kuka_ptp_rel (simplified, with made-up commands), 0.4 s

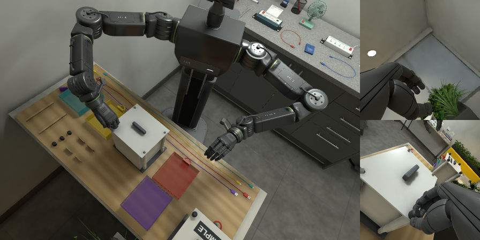R joints 106 60 -108 91 124 -59 -49, 533 -251 221, 0 -1 -100, 34 94 -1, 9, tips 13 30 104, 20 53 106, 6 49 105, -8 36 47, -18 35 43. L joints 85 69 -103 126 -46 -35 125, 546 147 281, 75 -44 -50, -43 25 -86, 26, tips 13 -20 104, 17 -59 105, 3 -58 105, -10 -59 102, -23 -61 92. Torso joints 800. Base. Camera 890 41 1010, -52 -4 -85, -30 94 14

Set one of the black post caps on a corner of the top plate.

R: GRIP(11.2)
R: SET_thumb({thumb_x -0.3, thumb_y -13.5, thumb_z 4.1})
R: SET_index({index_x 2.0, index_y 11.9, index_z 3.0})
R: SET_middle({middle_x 0.4, middle_y 5.2, middle_z 2.3})
L: GRIP(26.0)
